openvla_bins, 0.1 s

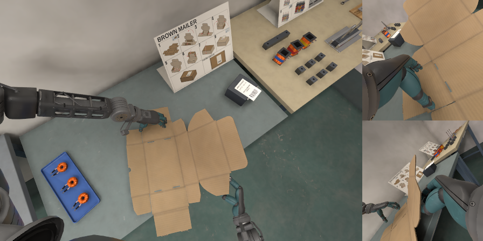R 152 252 724, -79 -48 38, 60 -75 29, 14, tips 15 32 125, 21 61 125, 4 61 125, -12 61 121. L -136 33 848, -6 42 91, -97 20 -15, 96, tips 15 10 123, 21 -104 125, 4 -104 125, -13 -105 122. Base. Head 26 69. Camera 1639, 0 -36 -93

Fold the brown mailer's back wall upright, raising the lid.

128 128 128 128 128 128 37 128 128 128 128 128 128 128 128 128 128 128 128 129 116 136 128 131 128 255 128 128 128 128 128 128 128 128 128 128 128 128 128 128 128 128 128
